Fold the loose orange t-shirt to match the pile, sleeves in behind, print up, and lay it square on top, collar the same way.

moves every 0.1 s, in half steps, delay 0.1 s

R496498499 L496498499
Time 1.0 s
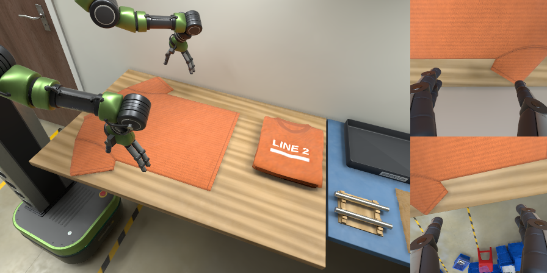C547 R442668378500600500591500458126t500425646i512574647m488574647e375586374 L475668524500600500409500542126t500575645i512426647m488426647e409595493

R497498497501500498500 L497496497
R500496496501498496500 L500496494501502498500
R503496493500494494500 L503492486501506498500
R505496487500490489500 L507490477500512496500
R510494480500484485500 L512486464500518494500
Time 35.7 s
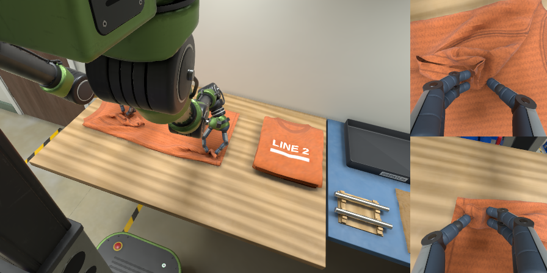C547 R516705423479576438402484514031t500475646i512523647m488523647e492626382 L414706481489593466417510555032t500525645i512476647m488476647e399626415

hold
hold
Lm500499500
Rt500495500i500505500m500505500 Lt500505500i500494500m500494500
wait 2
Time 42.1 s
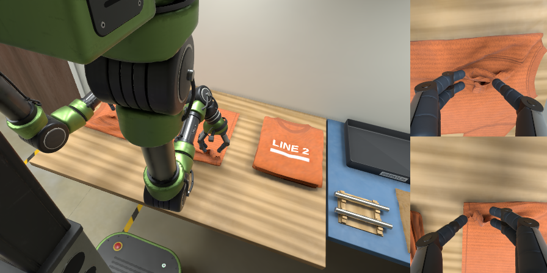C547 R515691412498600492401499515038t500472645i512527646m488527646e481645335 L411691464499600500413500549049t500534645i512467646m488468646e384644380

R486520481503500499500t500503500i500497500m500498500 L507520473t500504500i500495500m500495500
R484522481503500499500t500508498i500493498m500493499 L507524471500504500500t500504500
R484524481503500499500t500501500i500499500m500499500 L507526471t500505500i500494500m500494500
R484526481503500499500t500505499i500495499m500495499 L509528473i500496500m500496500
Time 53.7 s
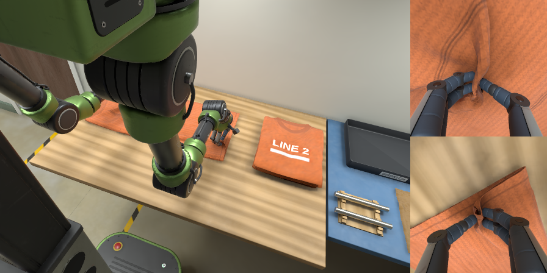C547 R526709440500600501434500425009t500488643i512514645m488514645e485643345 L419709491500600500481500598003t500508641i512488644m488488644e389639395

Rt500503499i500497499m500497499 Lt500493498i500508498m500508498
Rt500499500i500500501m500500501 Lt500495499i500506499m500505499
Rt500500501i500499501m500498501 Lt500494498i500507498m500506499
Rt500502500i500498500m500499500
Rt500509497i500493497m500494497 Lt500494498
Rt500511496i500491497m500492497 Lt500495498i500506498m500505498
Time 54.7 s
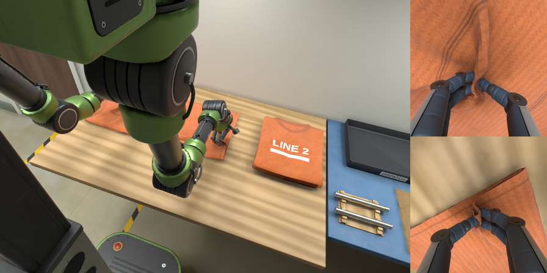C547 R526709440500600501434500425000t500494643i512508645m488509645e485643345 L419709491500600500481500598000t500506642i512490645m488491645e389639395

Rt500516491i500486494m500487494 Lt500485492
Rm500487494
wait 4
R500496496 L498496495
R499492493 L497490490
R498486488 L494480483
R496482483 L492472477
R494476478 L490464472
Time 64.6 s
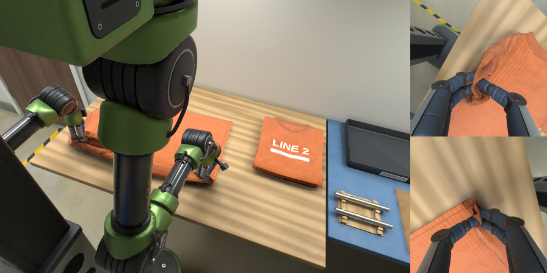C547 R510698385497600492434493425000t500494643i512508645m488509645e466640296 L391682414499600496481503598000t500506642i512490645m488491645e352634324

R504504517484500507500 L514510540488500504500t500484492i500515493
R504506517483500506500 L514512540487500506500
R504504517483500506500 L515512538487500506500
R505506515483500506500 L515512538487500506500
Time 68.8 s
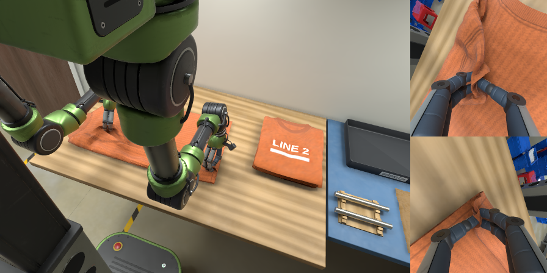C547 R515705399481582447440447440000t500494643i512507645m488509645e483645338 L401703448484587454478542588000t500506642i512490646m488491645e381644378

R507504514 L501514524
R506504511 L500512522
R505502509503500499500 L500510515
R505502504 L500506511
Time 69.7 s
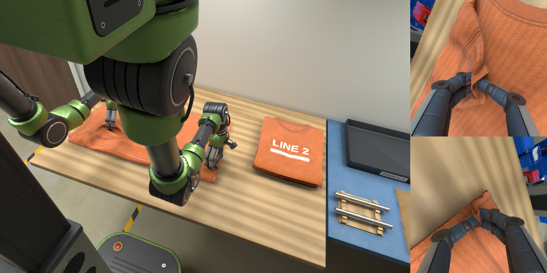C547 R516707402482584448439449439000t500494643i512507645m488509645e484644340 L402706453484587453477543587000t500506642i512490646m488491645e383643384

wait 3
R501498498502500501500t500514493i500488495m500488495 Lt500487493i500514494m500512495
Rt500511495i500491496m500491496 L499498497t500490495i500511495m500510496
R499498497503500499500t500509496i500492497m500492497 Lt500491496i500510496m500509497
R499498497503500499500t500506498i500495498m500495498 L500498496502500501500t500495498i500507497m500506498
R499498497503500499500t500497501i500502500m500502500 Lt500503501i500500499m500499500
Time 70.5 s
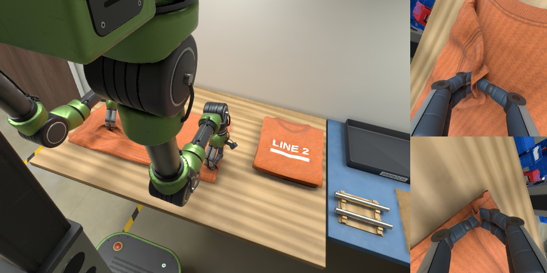C547 R516706402482584449439450439000t500493643i512508645m488509645e484645340 L402706453484587453477543587000t500506642i512490646m488491645e383643384

R501496498504500500500t500492502i500506501m500506501 L499498497504500500500t500509503i500496501m500495501
R500496500505500498500t500490503i500508502m500507502 L499496497t500511503i500494501m500493501
R500494500505500498500t500490502i500508501m500507502 L499496497505500498500t500511502i500494501m500492501
R498494499505500498500m500505501 L499496497t500506501
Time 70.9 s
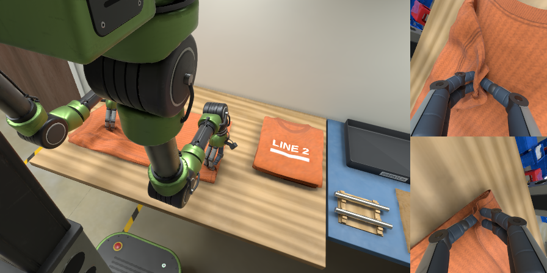C547 R516706402483585451439451438009t500487645i512512646m488513646e483645338 L402706453484587454477542588009t500513645i512487646m488487646e383643383

R499494497505500498500i500504500 L499496497t500503500i500497500
R499494497505500498500t500497500i500504500m500504500 L499494497503500499500t500503500i500496500m500497500
R499494497505500498500 L499494497505500498500t500502500i500497500
R501494498505500498500t500497500i500503500m500504500 L499494497t500503500i500497500m500497500
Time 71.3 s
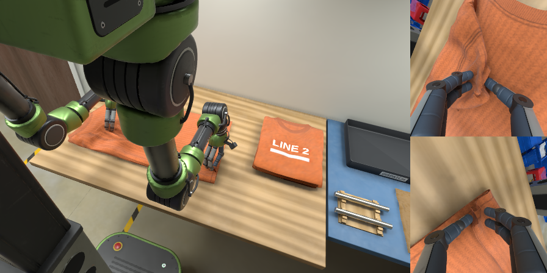C547 R516705402484587453438454436021t500480646i512519647m488518647e483645337 L402705453484588456478541589021t500520646i512482647m488481647e382644382

R500492500505500498500m500502500 L498492499505500498500i500498500
R500490500507500499500t500497500i500503500m500503500 L498490499505500498500t500503500i500497500m500497500
R500486504507500499500 L499486502505500498500
R500482504507500499500t500497500i500503500m500503500 L500482504505500498500t500502500i500497500m500497500
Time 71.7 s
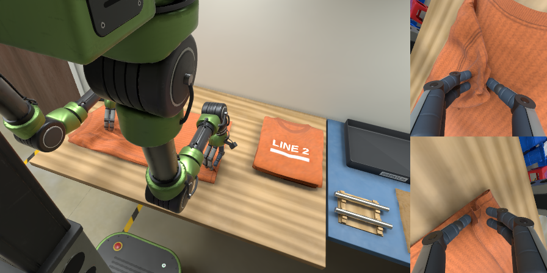C547 R516704403485588456438457435027t500477646i512522647m488522647e482645335 L401704453486590458478538590027t500523646i512479647m488478647e381644380

R503476510508500497500 L503476510505500498500
R504470512508500497500t500498500i500502500m500502500 L504470512505502498500t500502500i500497500m500498500
R505468515508500497500 L504466517505502498500i500498500
R504466517510500497500t500498500i500502500m500502500 L503464519506502496500t500503500i500498500m500498500
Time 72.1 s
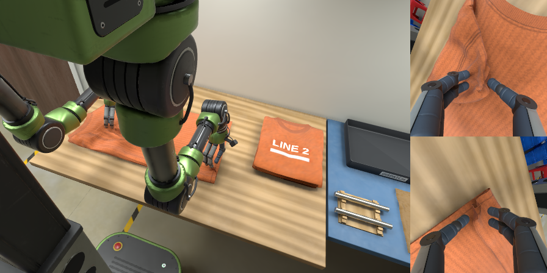C547 R517701404486590459437460433033t500474646i512524647m488524647e482645334 L402701455487591461479536591032t500525646i512476647m488476647e381644380

R505466519510500497500 L503466520508502497500t500502500
R504468521510500497500t500498500i500502500m500502500 L504468521508504497500t500502500i500498500m500498500
R504472521510500497500 L504472521508504497500
R506478522510500497500t500498500i500502500m500502500 L506476524508504497500t500502500i500498500m500498500
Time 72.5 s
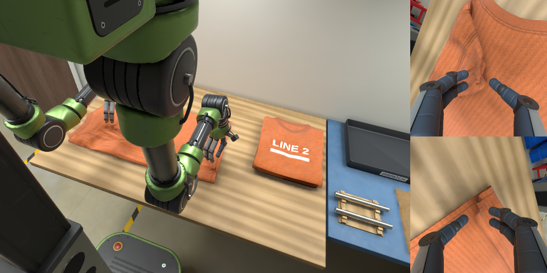C547 R518696408487592464437465431037t500472646i512526647m488526647e482645335 L402696458488593464481533592037t500528646i512474647m488474647e382644381

R506482522510500497500 L506482524506502496500
R506486522508500497500t500498500i500502500m500502500 L506488524506502496500i500498500m500498500
R506488524509500495500 L505490526508502497500
R504490523510500496500i500502500m500502500 L505492526508504497500t500501500m500498500
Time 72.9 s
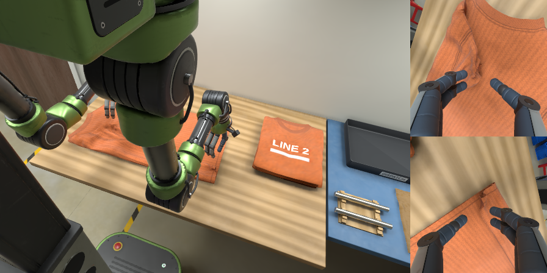C547 R519693411489594469436469430040t500471646i512528647m488528647e483645336 L404693462489594468483530594041t500529646i512472647m488472647e382643383

R504492523510498497500 L504492527508504497500
R506492524510498497500t500498500 L506492528509504495500t500502500i500499500
R506492524510498497500i500501500 L507492531509504495500
R506492524510498497500i500501500m500501500 L508492533509504495500t500502500i500498500m500498500
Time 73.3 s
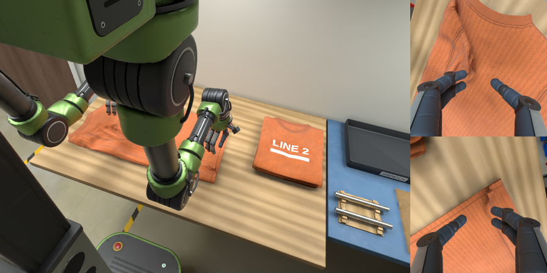C547 R520692416491596474436474428043t500469646i512530647m488530647e483645337 L404692467490596472485526595043t500531646i512471647m488470647e383643385

R507492526510498497500i500501500 L507492535510504496500
R506492528510498497500t500499500i500502500m500502500 L507494535510506496500i500498500
R506494528510498497500 L509494538510506496500t500501500
R506494528512498496500t500498500 L508494540509506495500t500501500m500499500
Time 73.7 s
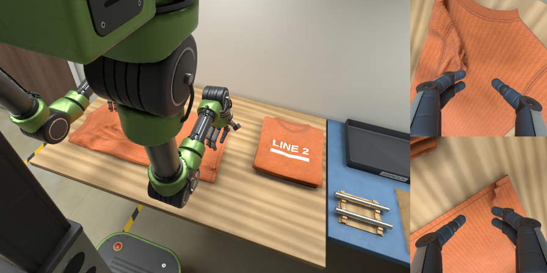C547 R521691420492597478436479426046t500468646i512531647m488531647e483645339 L406691473492597477489522597046t500532646i512469647m488469647e383642387

R505494530512496496500 L509494542510506496500t500501500i500499500
R507494531512496496500i500501500m500501500 L509496542510506496500t500502500i500499500m500498500
R506494533510496497500 L508496544510506496500
R506494533510496497500t500499500i500502500m500502500 L509494547510506496500i500498500
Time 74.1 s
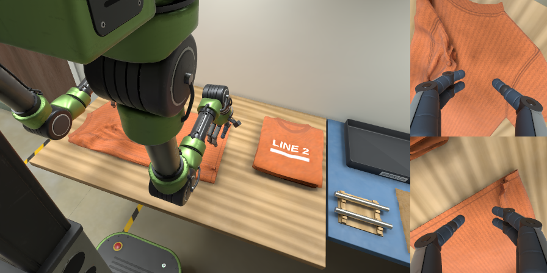C547 R522690425495599484437484424048t500466646i512532647m488532647e484644340 L407690480494598482492517598048t500533646i512468647m488468647e384641391

R506494533510496497500 L509496547510506496500i500499500
R508496533510496496500 L510496549510506496500t500501500i500499500m500499500
R507496535512496496500t500499500 L510496549510506496500i500499500
R507496535512496496500i500501500m500501500 L512496552510506496500
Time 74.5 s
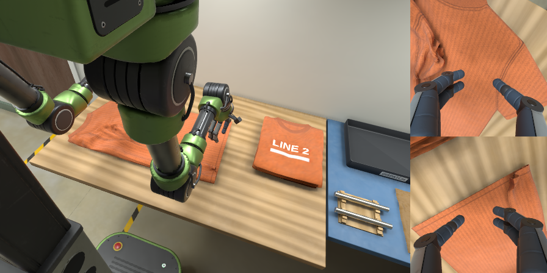C547 R523689431496599489439489422051t500466646i512533647m488533647e485644343 L409690488496599488496512599051t500534646i512467647m488467647e385640395

R507496535512496496500 L511496554513508494500
R507498535510496496500 L511496554513508494500
R507498535510496497500 L512496550512508496500
R507496531510496497500 L510498545510506496500
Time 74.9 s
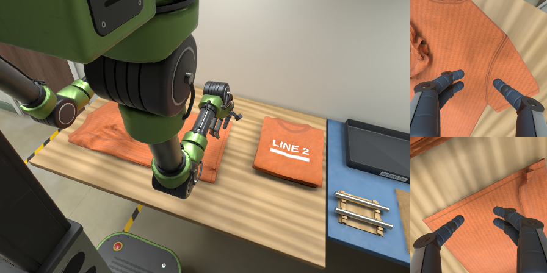C547 R524689437499600496440496420052t500465646i512534647m488534647e485644345 L411689497498600494500506600052t500535646i512466647m488466647e386638400

R504498523507496499500 L508498533508504497500
R503498514 L506498524
R501498509503498499500 L502498512504502500500
hold
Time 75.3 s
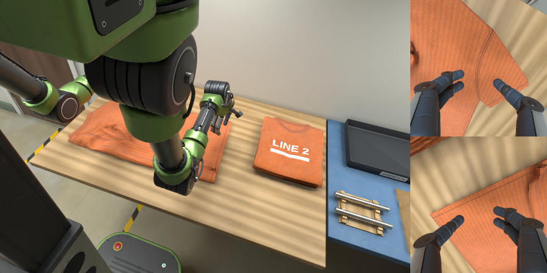C547 R525689442500600499442499418052t500465646i512534647m488534647e486643347 L412689503500600499503501600052t500535646i512466647m488466647e387636403

hold
hold
hold
B503500500
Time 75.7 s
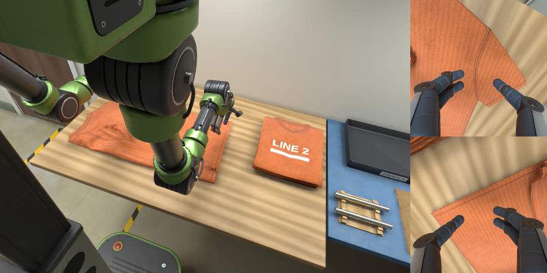C547 R525689443500600500442500418052t500465646i512534647m488534647e486643347 L412689504499600500504500600052t500535646i512466647m488466647e387636404

B512500500
B524500500
B535500500
B542500500
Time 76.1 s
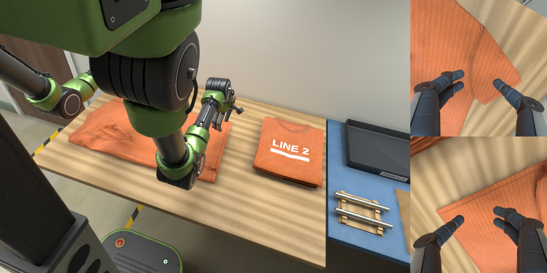C547 R527688448500600501442501418052t500465646i512534647m488534647e488643352 L414688510500600500504500600052t500535646i512466647m488466647e389636409

B545500500
B543500500
B538500501
B529500501
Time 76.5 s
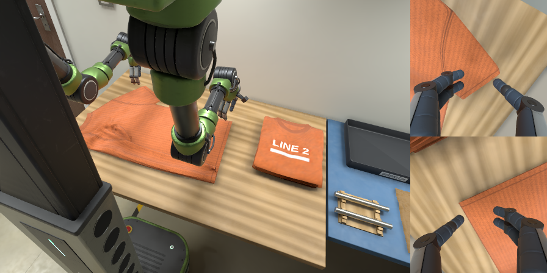C547 R535690468500600500442500418052t500465646i512534647m488534647e494643370 L422690530499600499504501600052t500535646i512466647m488466647e395636427

B517500500
hold
hold
hold
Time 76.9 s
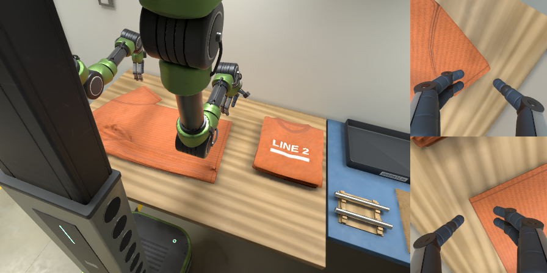C547 R536689474500600500443500418052t500465646i512534647m488534647e497643377 L423689535499600500504500600052t500535646i512466647m488466647e398636434

hold
hold
hold
hold
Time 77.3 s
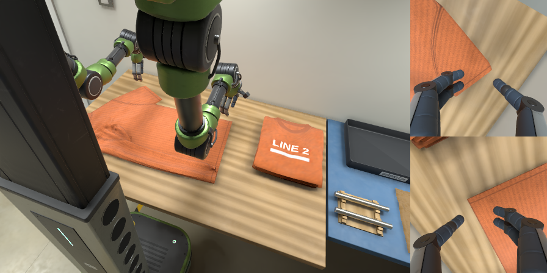C547 R536689473500600500443500418052t500465646i512534647m488534647e497643378 L423689535499600500504500600052t500535646i512466647m488466647e398636434

hold
hold
hold
hold
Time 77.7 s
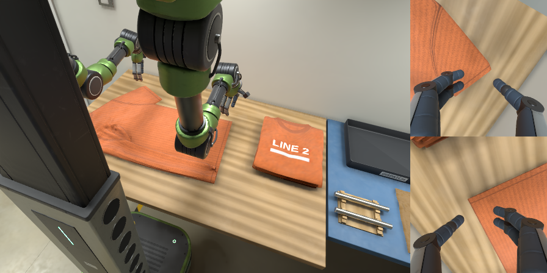C547 R536689473500600500443500418052t500465646i512534647m488534647e497643378 L423689535499600500504500600052t500535646i512466647m488466647e398636434

hold
R500502500 L500502500
R498506499i500499500 L500506500t500499500i500501500
R498512499 L500512500
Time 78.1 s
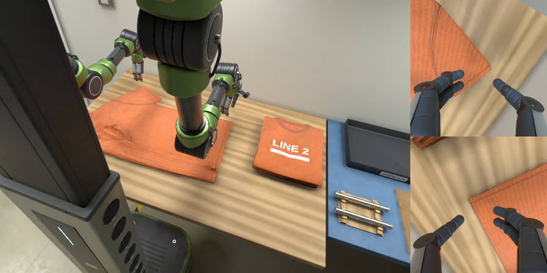C547 R536689473500600500443500418052t500465646i512534647m488534647e497643378 L423690535499600500504500600052t500535646i512466647m488466647e398636434

R496520499497500501500m500499500 L502518501498500499500m500501500
R497530501 L501528503497500501500
R497536503497500501500t500501500 L502536505t500499500i500501500
R497542503 L503542508497500501500
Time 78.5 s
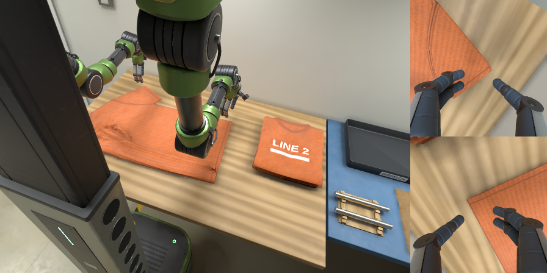C547 R536693474500600499443499418051t500465646i512534647m488534647e497643378 L423693535499600499504501600050t500534646i512467647m488467647e398635435

R497544503497500501500t500502500i500499500m500499500 L503544508t500499500m500501500
R497544503t500501500 L503542508497500501500
R497544503497500501500t500502500 L501542507t500499500i500501500
R495544502497500501500t500500499 L502542505497500501500m500501500
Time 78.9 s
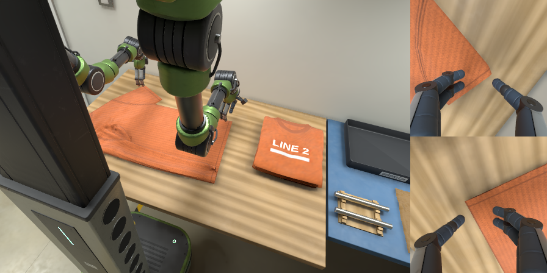C547 R535700474499600497443497418049t500466646i512533647m488533647e497643379 L424700537499600497504503600049t500533646i512467647m488467647e399634438

R495544502i500499500m500499500 L502542505
R497538503497500501500 L502538505498500499500t500499500i500501500m500502500
R497532501t500501500 L502532505498500499500m500501500
R497522501 L501522503t500495499i500504499m500504499
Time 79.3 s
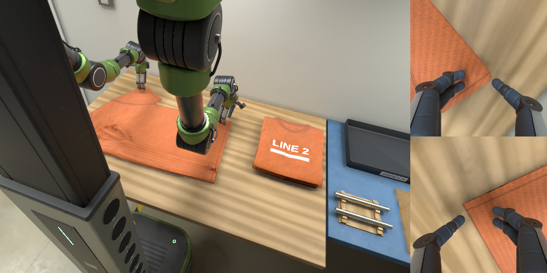C547 R535707475498600496443495418049t500467645i512532647m488532647e498642381 L425707538498600496504504600047t500533646i512468647m488469647e400632441

R498516499 L501514503t500499500i500501500m500501500
R498508499
hold
hold
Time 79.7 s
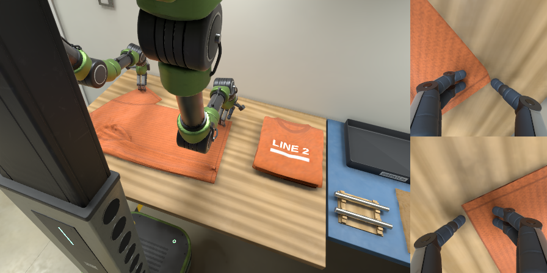C547 R535710475498600495443495418047t500468645i512532647m488532647e498642382 L425710539498600495504505600044t500531646i512470647m488470647e401630443

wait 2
R499502497 L499502497
R499504497 L499504497
R499504497 L499506497
R499506497 L499506497
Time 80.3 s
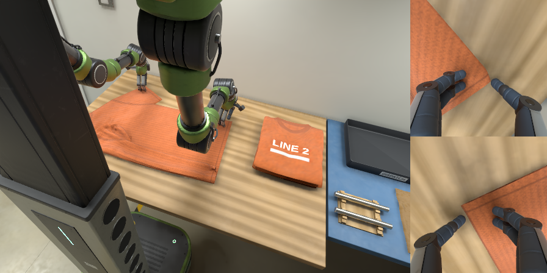C547 R535710475498600496443495418047t500468645i512532647m488532647e498642382 L425710539499600496504504600044t500531646i512470647m488470647e401630444

Rt500499501
L499504497497500501500t500501500
hold
hold
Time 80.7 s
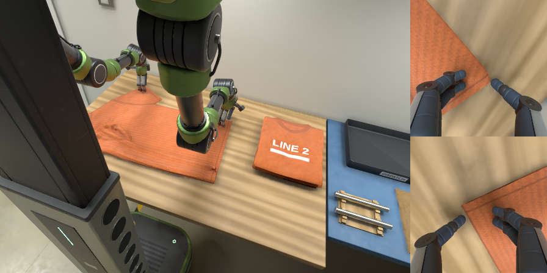C547 R535710475499600496443496418047t500468645i512532647m488532647e498642382 L425710539498600496504504600044t500531645i512469647m488470647e401630444

R499504497m500499499 L500506496
Rt500500501 Lt500501500i500501499m500501499
Rt500504499i500497499m500497499 Lt500497499i500504499m500504499
R498504495t500508498i500494499m500494499 L499504493t500493499i500506499m500507499
R497504492t500514496i500489498m500490498 L499504491t500486497i500510498m500511498
Rt500513497i500489498m500490498 L498502488t500480494i500515496m500515496
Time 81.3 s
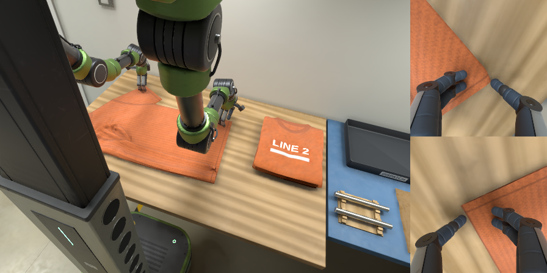C547 R535710475499600496443496418042t500471645i512530646m488529646e498642382 L425710539498600496504504600040t500529644i512472646m488472646e401630444

R497500492t500514496i500488497m500488498 Lt500480493i500516495m500516495
R496500494i500490498m500490499 L499500493t500488497i500511498m500512498
R496502494t500505499 L499502493t500498501i500504500m500505500
R496502494t500501502i500498501m500497501 L499502491t500503503i500500502m500500502
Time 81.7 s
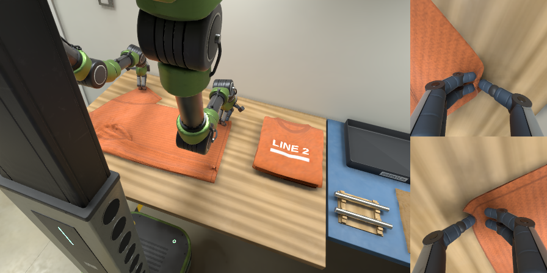C547 R534711474498600495443495418013t500487640i512517644m488517644e498642381 L425711538498600495504505600002t500507638i512488642m488488642e401630443

R496504494t500498503m500500501 L499504491t500506503i500497502m500497502
R496504494 L499506491t500508504i500494503m500494503
R496506494t500498502i500501502 L499508491t500510504i500493503m500492503
R496504494m500501501 Lt500507503i500494503m500494503
